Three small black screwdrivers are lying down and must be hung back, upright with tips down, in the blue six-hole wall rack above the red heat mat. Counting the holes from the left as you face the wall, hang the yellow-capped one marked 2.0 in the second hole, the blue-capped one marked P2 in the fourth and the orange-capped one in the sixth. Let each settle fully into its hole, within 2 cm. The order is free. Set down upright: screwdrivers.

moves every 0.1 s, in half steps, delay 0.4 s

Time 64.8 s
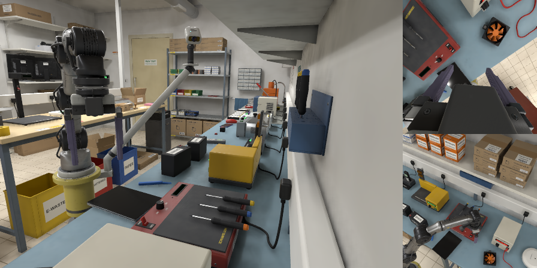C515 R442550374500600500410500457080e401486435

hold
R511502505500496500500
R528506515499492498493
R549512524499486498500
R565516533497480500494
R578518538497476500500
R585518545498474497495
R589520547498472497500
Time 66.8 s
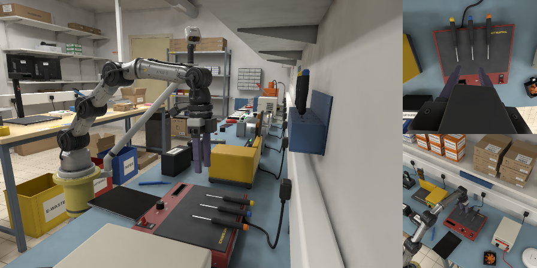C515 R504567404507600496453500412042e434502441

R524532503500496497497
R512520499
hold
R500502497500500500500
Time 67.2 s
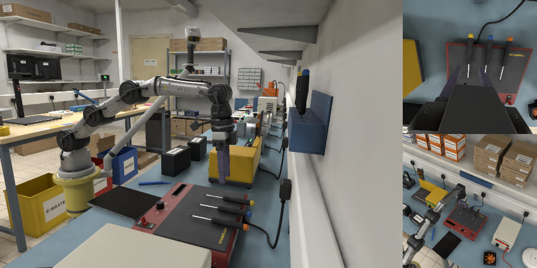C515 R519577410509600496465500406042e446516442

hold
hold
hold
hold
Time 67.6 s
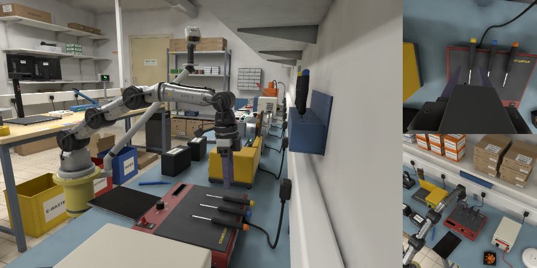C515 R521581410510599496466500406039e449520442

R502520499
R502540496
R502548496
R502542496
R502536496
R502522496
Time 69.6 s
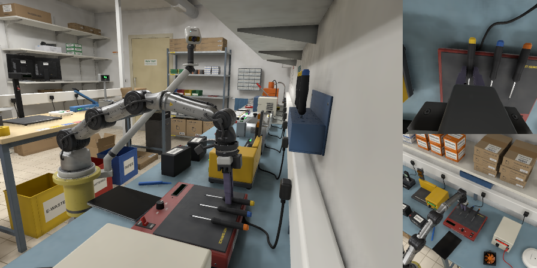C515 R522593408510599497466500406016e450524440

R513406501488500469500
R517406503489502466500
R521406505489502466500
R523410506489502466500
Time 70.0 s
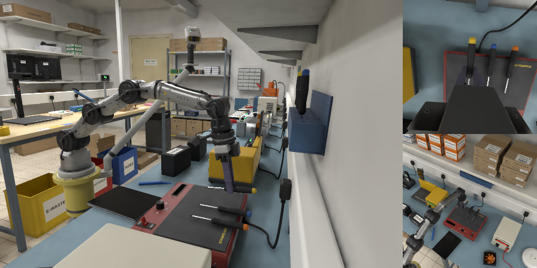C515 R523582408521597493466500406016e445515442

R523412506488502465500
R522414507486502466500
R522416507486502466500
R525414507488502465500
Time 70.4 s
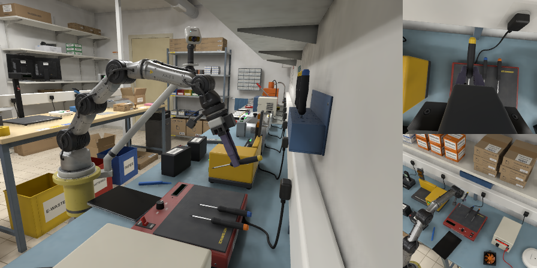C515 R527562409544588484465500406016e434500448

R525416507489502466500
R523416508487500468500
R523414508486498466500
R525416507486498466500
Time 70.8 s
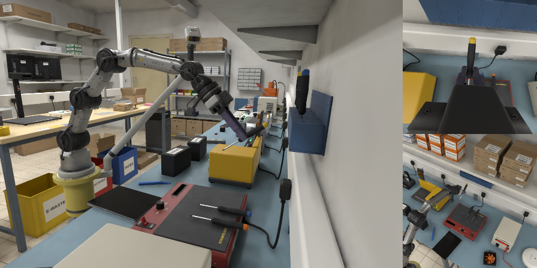C515 R532543410565571475464500407016e425491453

R529422504488498465500
R533424501488498465500
R539432497488498465500
R549438493488498465500
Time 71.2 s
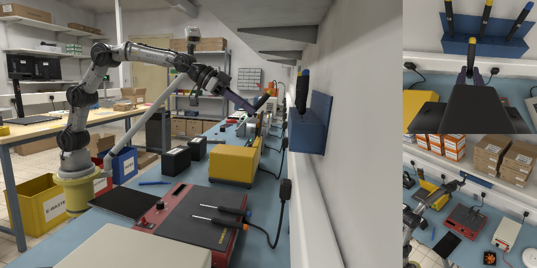C515 R538524412581549469464500407016e419487457

R560450487486498466500
R567458485487498468500
R568472482489500471500
R562484481492500474500
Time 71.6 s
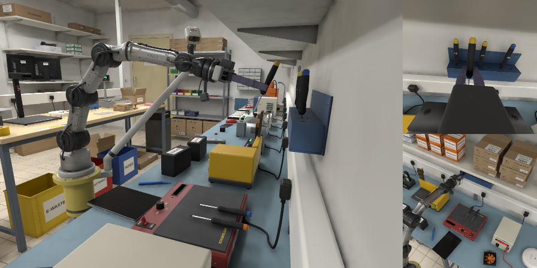C515 R546508412591523466465500406016e419487458

R549492483493500480500
R534496489496500488500
R515498494498500494500
hold
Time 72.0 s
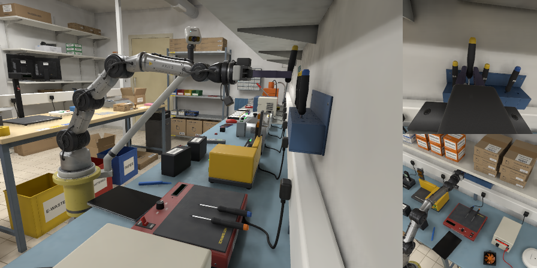C515 R560500408594499466466500406016e431496454

hold
R500500500
hold
hold
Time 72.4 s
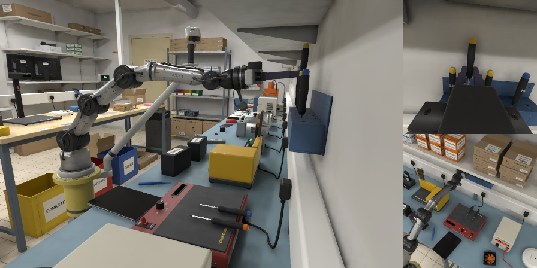C515 R566499406594490466466500406016e439504452

hold
R500506500
R502514499
R500516497
R499516498
R500516500
R500520500
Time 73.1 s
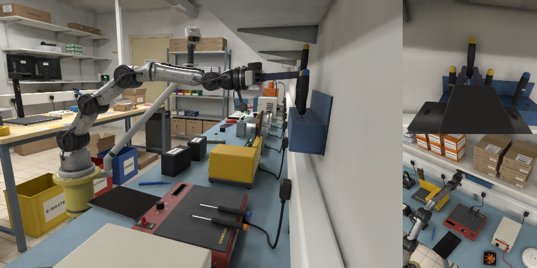C515 R567500406594490466466500406016e439504452

R500528500
R500534500
R500540500
R500540500
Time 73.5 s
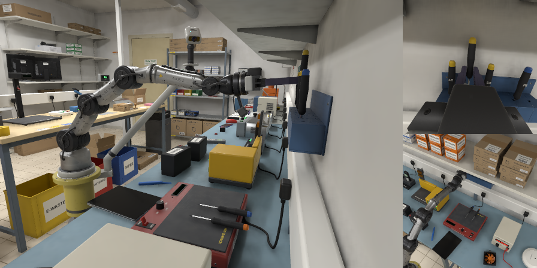C515 R567504405594490466466500406016e439505451

R500532500
R500524500
R500514500
hold
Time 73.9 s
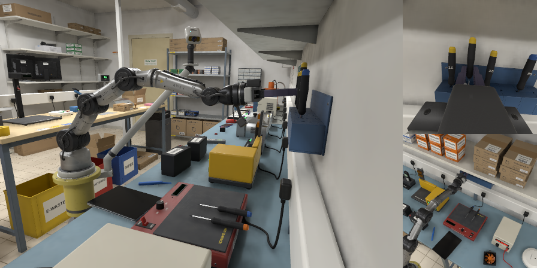C515 R567512405594490466466500406016e440506451

hold
R500500500500500500516
hold
hold
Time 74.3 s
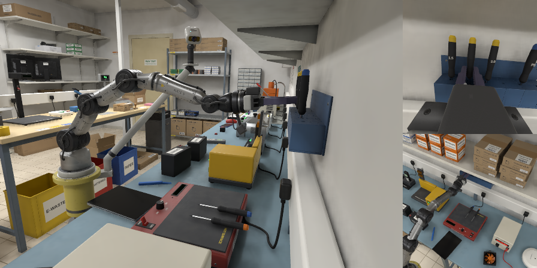C515 R566516405594490466466500406016e440507451

hold
hold
hold
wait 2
R483502507502500506500
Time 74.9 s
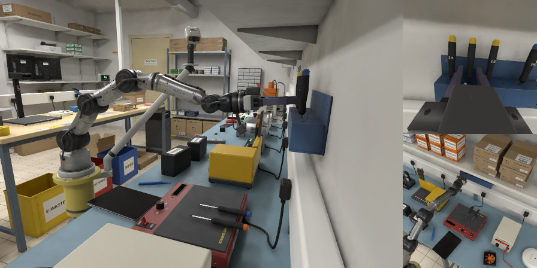C515 R566516405594490466466500406032e440507451

R462504515505500514500
R442506519508500521500
R432518518511500526500
R432526511511502529500
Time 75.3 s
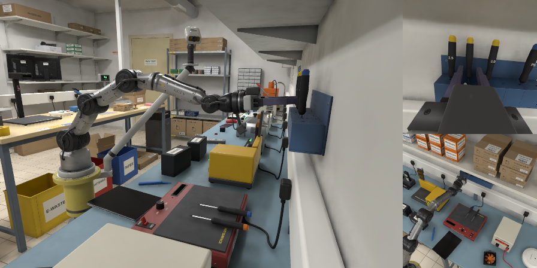C515 R566516406594491466466500406032e440507451

R441538503511504534503
R448546495512504535500
R453550489514504534500
R459554483514504534500e491480494
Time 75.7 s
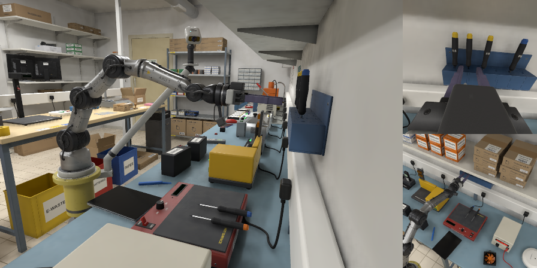C515 R553519410594509466466501406032e429496455

R462556480514504534500e499486491
R463560479514504534500
R464558476513504532503
R467558477513502532500
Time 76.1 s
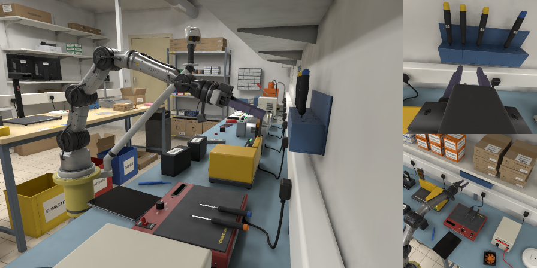C515 R542529408587535465463500407035e422490456

R468560479514500534500
R466560480514498534500
R466558480514498534500
R466558480513496532500
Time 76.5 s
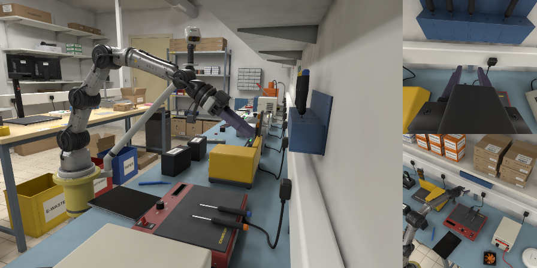C515 R533542404574560468460500408038e422489453

R469560483513494532500
R470560485513494532500
R471560486512494535503
R474562487511496534500
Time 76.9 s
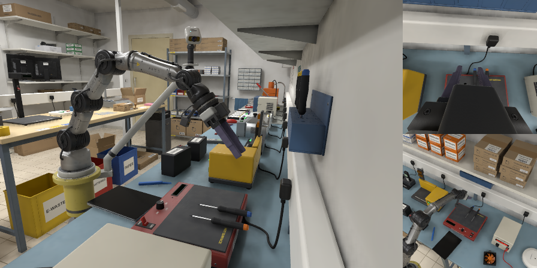C515 R526555399556580477462500408038e426493448

R477562492510498532500
R483558497511498529500
R490550500510500525500
R494538499505500518500
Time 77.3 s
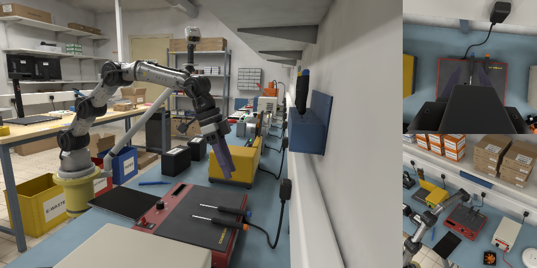C515 R519568396535593487466500406041e434502441

R498524501504500512500
R498512501
hold
hold
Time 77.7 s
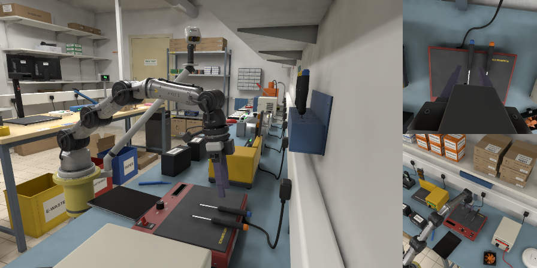C515 R516580395515599495467500406041e443516435

hold
R502518499
R504536499
R504542499
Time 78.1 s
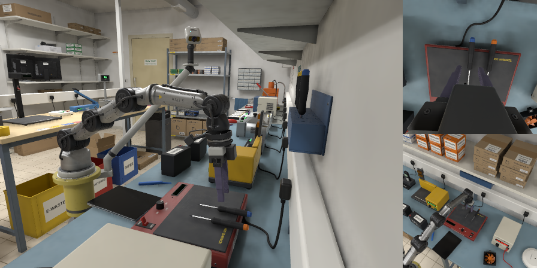C515 R516582395511599496467500406041e446521434

R503540498
R503532498
R502520499
R500510500
hold
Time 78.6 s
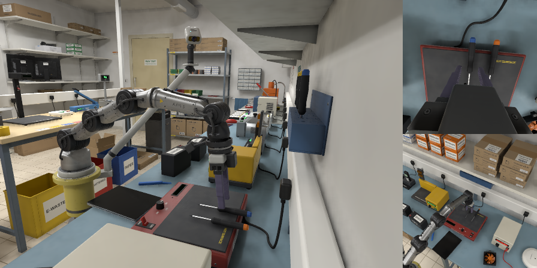C515 R516588395511599496467500406041e446523434

hold
R500500500500502500460
hold
R500500500500500500500
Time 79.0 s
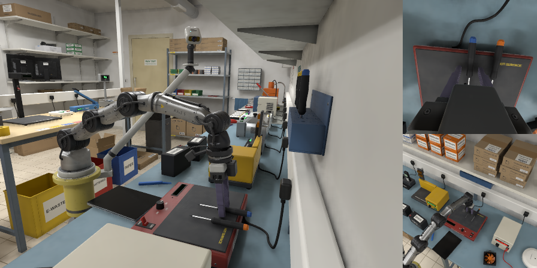C515 R517593394511599496467500406041e447524433

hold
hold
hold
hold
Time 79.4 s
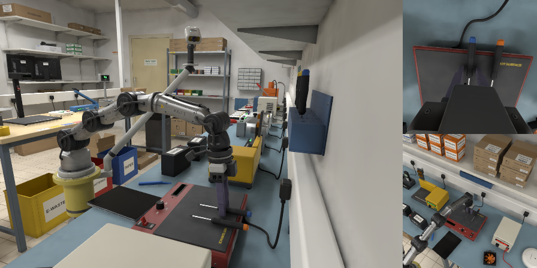C515 R517593394511599496466500406022e447524433

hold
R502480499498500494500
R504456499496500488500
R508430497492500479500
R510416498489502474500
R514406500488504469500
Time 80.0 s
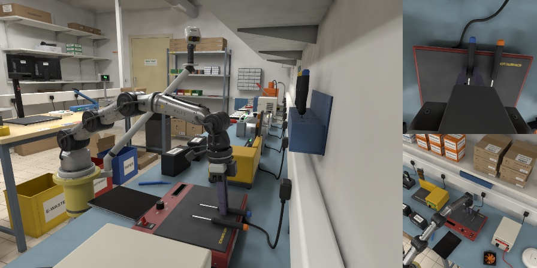C515 R517593394512599496466500406016e447524433

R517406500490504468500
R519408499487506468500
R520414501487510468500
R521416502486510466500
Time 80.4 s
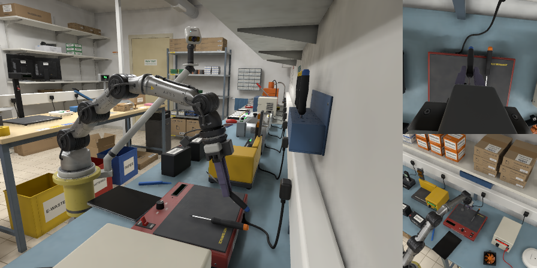C515 R519577394528595489465500406018e440511437

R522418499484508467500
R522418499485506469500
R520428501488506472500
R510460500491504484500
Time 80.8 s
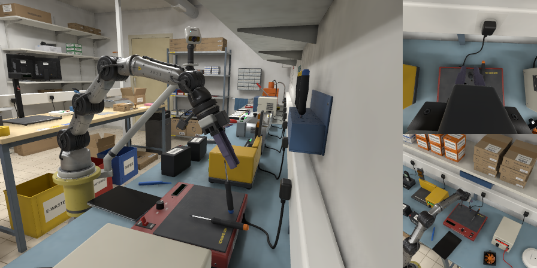C515 R523557394550584478460500408017e430498443

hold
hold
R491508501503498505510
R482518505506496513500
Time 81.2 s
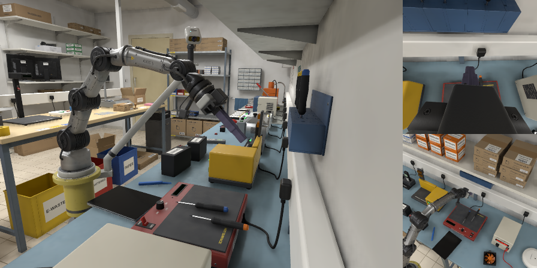C515 R527542394565569468456500410000e423491449

R471528508508494519500
R464534511511494522506
R456542511511494526500
R454546511513492530507
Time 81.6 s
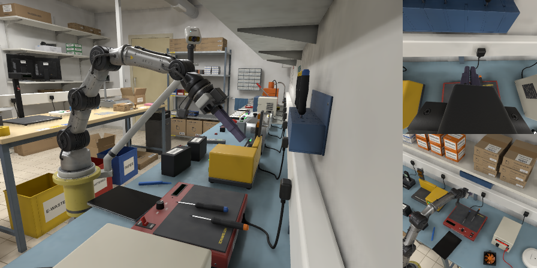C515 R526542394564570468456500410009e422490449

R452548512513490532500
R452550512512490531507
R454554511512492531500
R454558508512492531506
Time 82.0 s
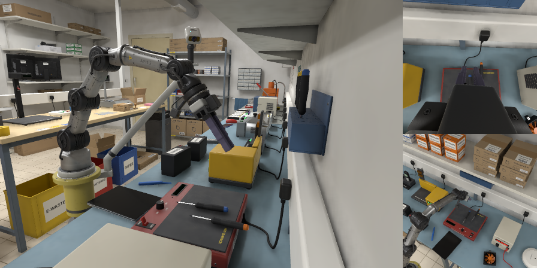C515 R518550397552582477461499408022e422491447

R457564505510492532500
R462570505509492530504
R475570503507494524500
R488562496505496518500
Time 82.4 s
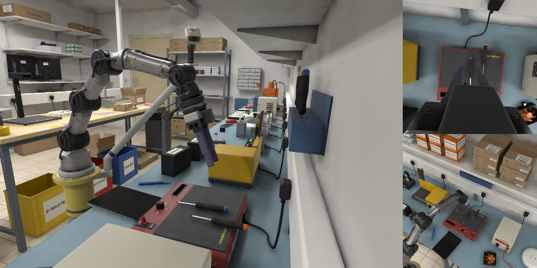C515 R507562399532594489467500406036e425493444

R498546494
R502530496502498503500
R503516498
hold
